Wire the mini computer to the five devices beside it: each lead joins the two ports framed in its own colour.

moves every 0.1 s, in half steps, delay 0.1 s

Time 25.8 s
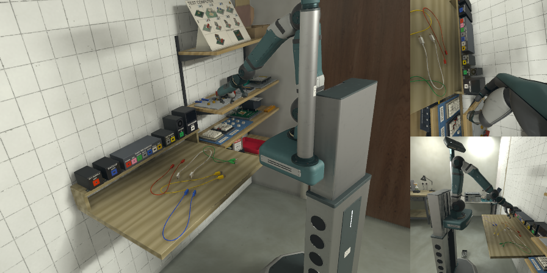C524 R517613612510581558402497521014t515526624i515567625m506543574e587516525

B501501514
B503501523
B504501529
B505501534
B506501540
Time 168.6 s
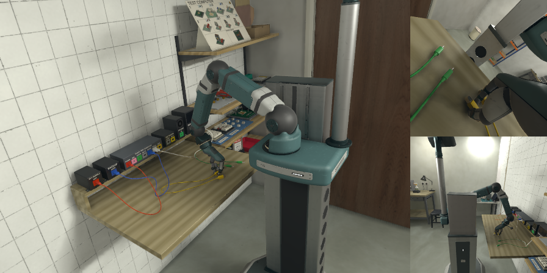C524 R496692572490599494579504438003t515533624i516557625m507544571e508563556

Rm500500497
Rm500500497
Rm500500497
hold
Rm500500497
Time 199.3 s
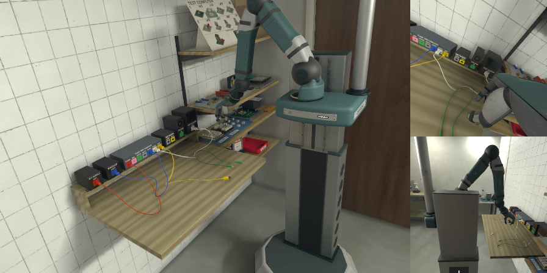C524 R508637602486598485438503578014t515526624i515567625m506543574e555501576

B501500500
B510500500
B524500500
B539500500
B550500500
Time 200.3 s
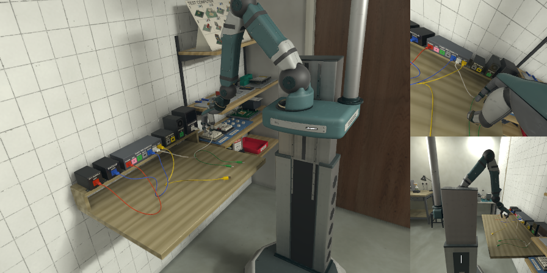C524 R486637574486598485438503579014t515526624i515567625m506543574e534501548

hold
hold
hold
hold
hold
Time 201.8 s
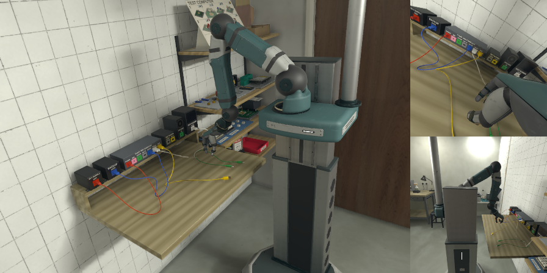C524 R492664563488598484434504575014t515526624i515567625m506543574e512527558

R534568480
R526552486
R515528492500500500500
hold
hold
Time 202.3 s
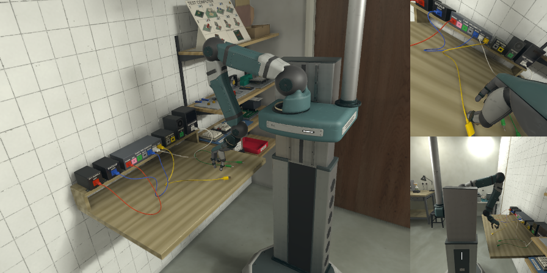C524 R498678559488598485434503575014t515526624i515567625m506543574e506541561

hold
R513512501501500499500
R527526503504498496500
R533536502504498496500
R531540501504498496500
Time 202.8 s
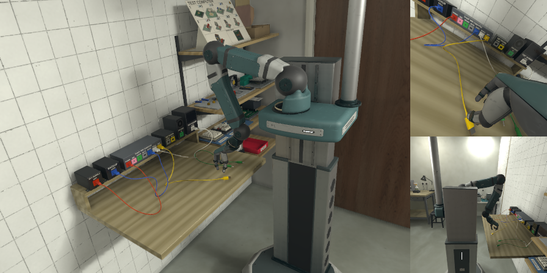C524 R503682560490599486434504575014t515526624i515567625m506543574e506547565

R523540501
R510536501501500499500
R504530501
R501524501
R500514500
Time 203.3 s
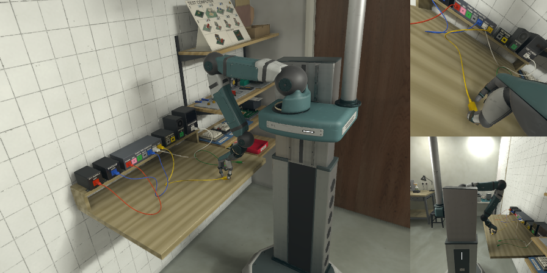C524 R506692560492599488433504574014t515526624i515567625m506543574e506557567

hold
hold
Rt500505500i500496500
hold
Rt500505500i500496500
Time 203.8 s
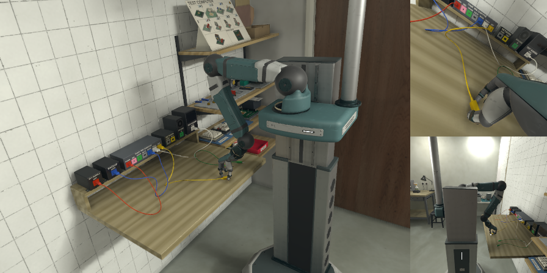C524 R506692560491599488433504574010t515529624i515565625m506543574e505558567

Rt500504500i500496500
Rt500504500i500496500
Rt500499500i500499500
Rt500503499i500497499m500500499
Rt500507498i501493498m500500497
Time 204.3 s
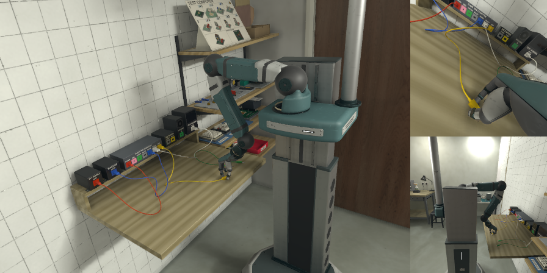C524 R506692560491599488433504574005t515532624i515562625m506543574e505558567

Rt501510497i502491497
Rm500500497
Rt501509497i501491497m500500497
Rm500500497
Rt501508498m500500497
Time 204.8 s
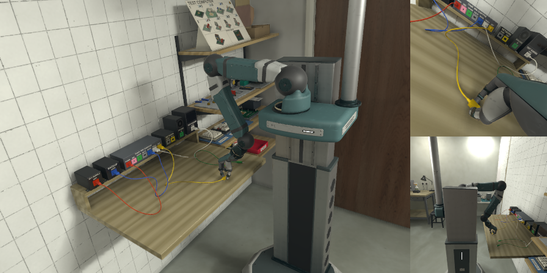C524 R506692560491599488433504574003t515534624i516560625m506544569e505558567

R500494500i501492498m500500497
R500466500501496499500t501506498i501494498m500500497
R497440500504492498500t501506499i501495499m500500497
R489438501510482495500t501505499m500500497
R479450503515472492500i500495499m500501498
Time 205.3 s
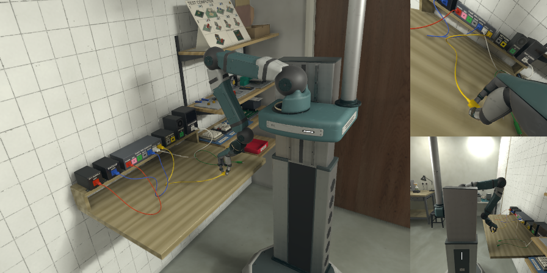C524 R505682560494599491428502570003t515534624i516561625m507544565e507547565

R472472505516468491500t501504499
R471492506516468491500i500496499
R471512506516468491500m500500501
R472528505518468492500
R483552501518470492500
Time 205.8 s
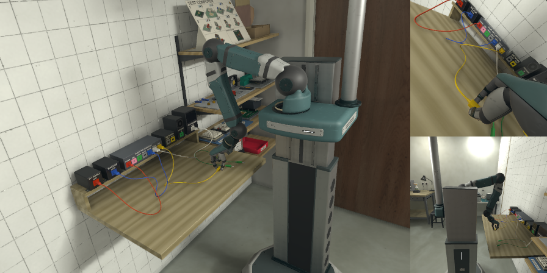C524 R498681563503600507411500546004t515534624i515561625m507545564e505543561

R491566498517472493500m500500501
R496550496518472495500
R498524496521470494500t501503499
R501510496522470496500
R502504494524470497500t501505499i501495499m500500501
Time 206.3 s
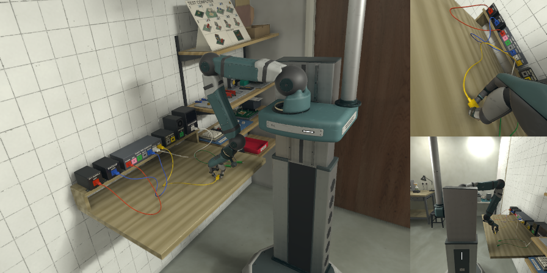C524 R497692563505596527402499520004t516534624i515561625m507545565e501556560

R501502493524470497500
R501502493524472497500
R501504496525472498500
R504504496528474501500t499504499
R504504496527474503500
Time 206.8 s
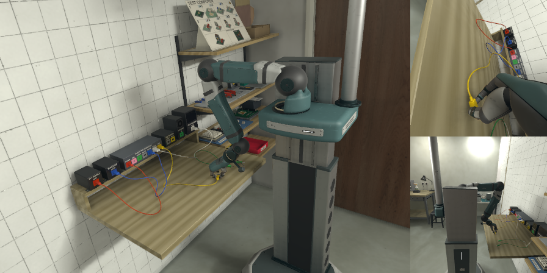C524 R497692562496587549400499493003t516534624i516561626m507544566e499562558

R502504494529476504500
R501506496530476505500
R503506497532478507500
R504506496530480508500
R504504496530482508500
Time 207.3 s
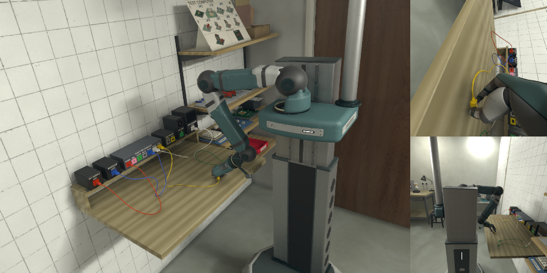C524 R497693562480570569404500472003t515534624i516561626m507544566e497575556

R503504497527486508500
R503504497520490507500
R501502499512494505500
hold
R500502500500500500500
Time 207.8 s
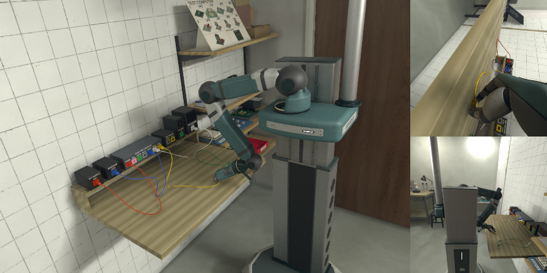C524 R497693562470557577407500464003t515534624i516561626m507544566e498583554

hold
R500494500t501505499i501493498
R500468500t501510497i501488496
R500436500503500500500t501513496i502486495m500500499
R500410500504498501500m500500498
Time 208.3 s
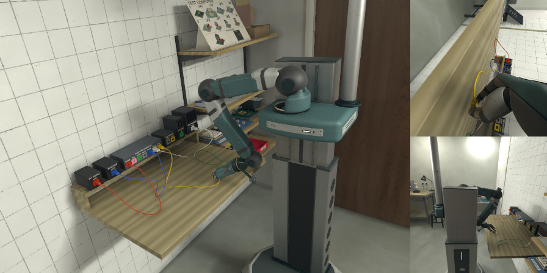C524 R497686562470557577407500464003t515534624i516559625m507544566e497577555

R500396500504498501500t501514496i502486495
R493390499504496501500m500500498
R483394498506494502500
R460406494506490502500
R436420488506486502500
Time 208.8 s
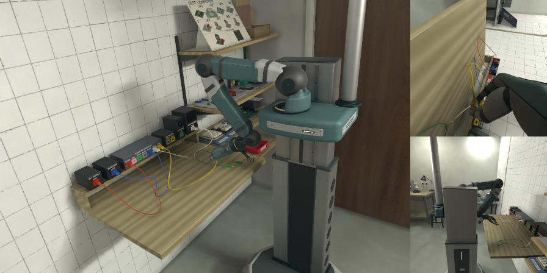C524 R493658561466553577409501459002t515535624i516559625m507545563e498548551

R415440484507482504500
R402458480507482504500
R397472478506482502500
R395480477506484502500
R392488477504484504500
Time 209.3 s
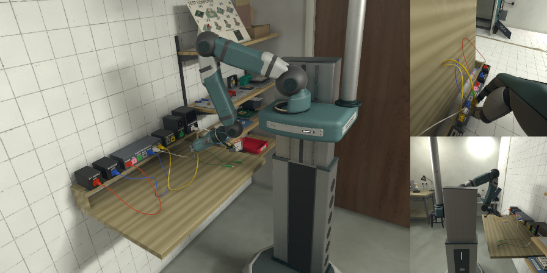C524 R467647556453548574416501445002t515534624i516559625m507545563e501531539

R392494477504486504500
R392498477506486502500
R392500474504488501500
R392502474503488503500
R395502474504490504500t503514495
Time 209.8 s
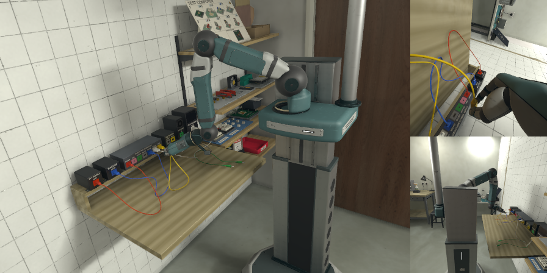C524 R437646550443543570423502436002t515534624i516559625m507545563e498532531

R395500474504490504500
R398500476504490504500
R415500478503492503500
R434500481501494501500
R462500488
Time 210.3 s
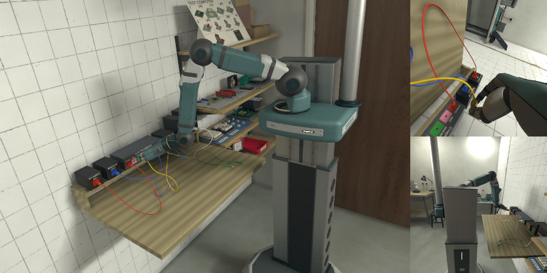C524 R413646545437539567428503431002t516535624i516559625m507545563e495538527

hold
hold
hold
hold
R499500499
B498500500
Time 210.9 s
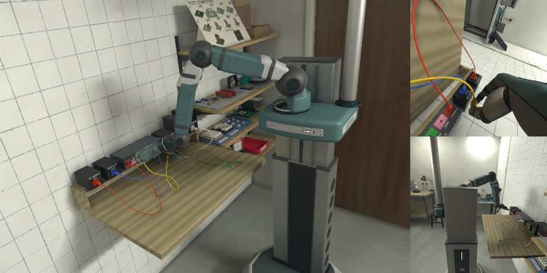C524 R411646544437539567428503430002t516535624i516559625m507545563e494539527

B492500500
B483500500
B474500500
B466500500
B458500500
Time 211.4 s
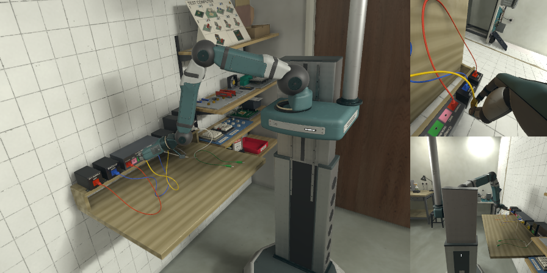C524 R416646551437539567428503430002t516535624i516559625m507545563e501539535

B452500499
B446500499
B440500500
B435500500
B433500499
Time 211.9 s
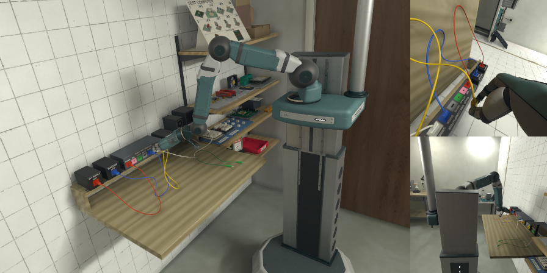C524 R434646574437539567428503430002t516535624i516559625m507545563e519539559

B430500499
B429500500
B429500500
B431500500
B433500499
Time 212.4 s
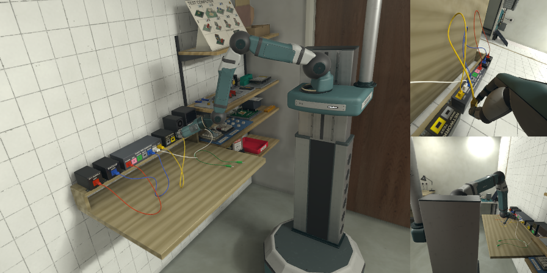C524 R459646607437539567428503431002t516535624i516559625m507545563e542539589

B437500499
B442500499
B448500500
B453500500
B461500500
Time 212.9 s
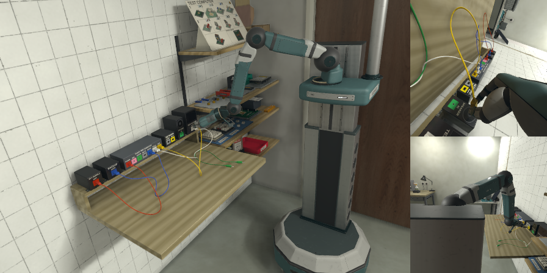C524 R476646630437539567428502431002t516535624i516559625m507545563e561539613

B468500500
B477500500
B486500500
B494500500
hold
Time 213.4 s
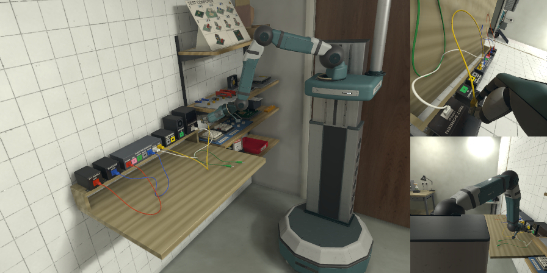C524 R485646640437539567428502431002t516535624i516559625m507545563e568539622

hold
R501500501
hold
hold
hold
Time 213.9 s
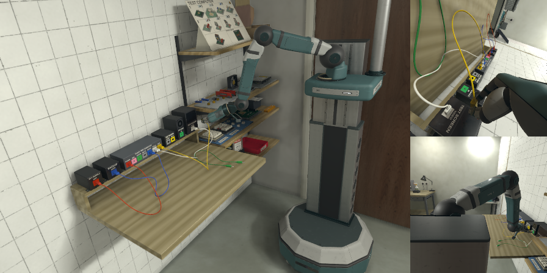C524 R485646640437539567428503431002t516535624i516559625m507545563e568539622

R480500480500496500500
R458502460500492500500
R443504444500490500500
R435504435500488500500
R432504432500488500500
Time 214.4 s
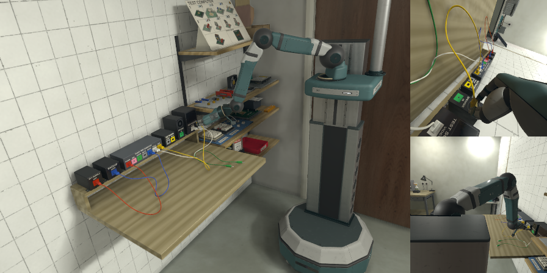C524 R473647630432539563433503426002t516535624i516559625m507545563e566543617

R431506431500488500500
R431514433500490500500
R434528439500490500500
R446550455
R457570476
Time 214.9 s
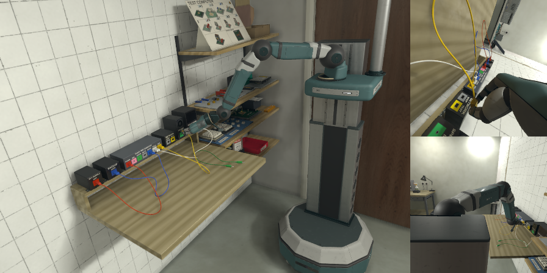C524 R455654615427539557439503421002t516535624i516559625m507545563e562558610

R466568496
R471554512500502500500
R473530519
R476512518499502501500
R484502512499502501500
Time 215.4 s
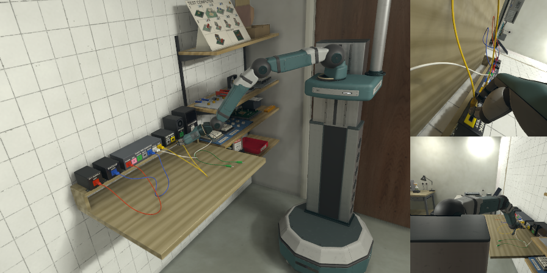C524 R447666618428539558438503422002t516535624i516559625m507545563e562576611

R492500506
hold
hold
hold
R493498507501500496500
R488496513501502493500
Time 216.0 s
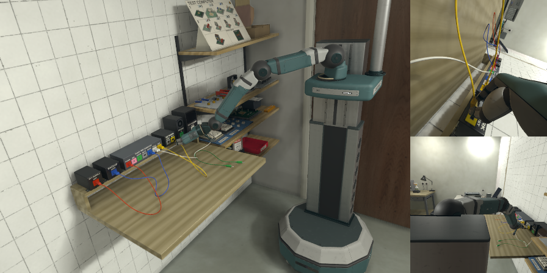C524 R445665619429539558438504422002t516535624i516559625m507545563e562578612

R488496513
R489500509
R489500506
R490500505
R495498506500500503500
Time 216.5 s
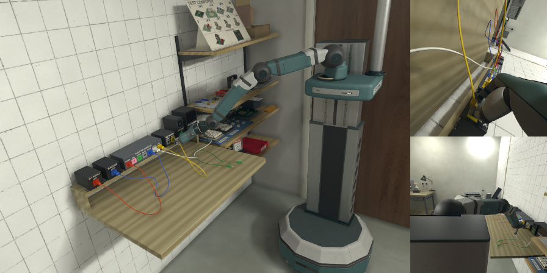C524 R443665621430541559437505423002t517535624i516559625m507545563e562581613

R498496506502500507500t499513495
R498494506502500510500
R500490506504500511500
R502488507508498518500
R502490504510498519500
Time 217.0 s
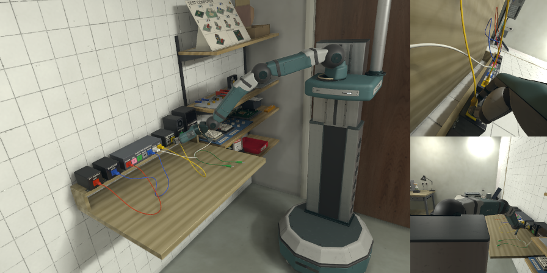C524 R443663622427534560437502422002t517535624i516559625m507545563e562581613

R501496501503500508500
R501498501496502496500
R501498501495502493500
hold
hold
